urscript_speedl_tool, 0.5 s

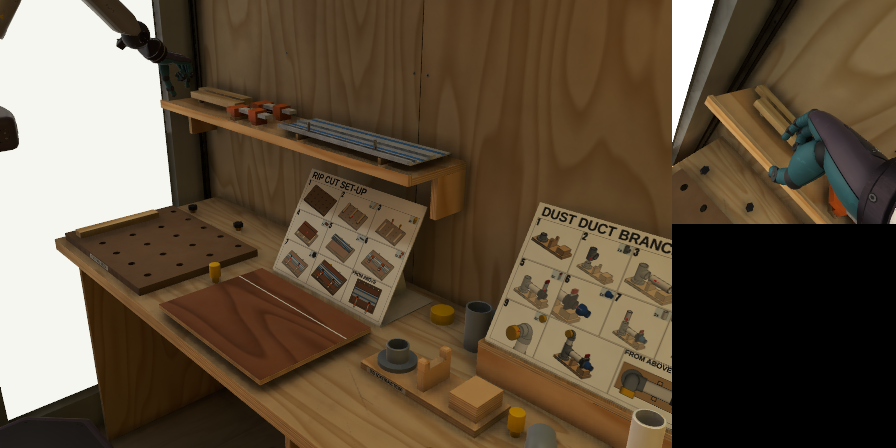R -473 369 2037, 15 97 21, 49 -26 83, 29, tips 15 16 124, 15 78 125, 6 43 75, -10 40 66, -21 39 60. Base. Camera 811, 0 37 93, 100 1 0

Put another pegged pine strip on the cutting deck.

speedl(in_tool([-0.051, 0.140, 0.044, -0.08, -0.09, 0.46]), a=5)
rq_move(176)
set_thumb([0.000, 0.000, 0.000])
set_index([0.000, 0.000, 0.000])
set_middle([0.000, 0.000, 0.000])
set_ring([0.000, 0.000, 0.000])
set_little([0.000, 0.000, 0.000])
set_base([0.000, 0.000, 0.000])
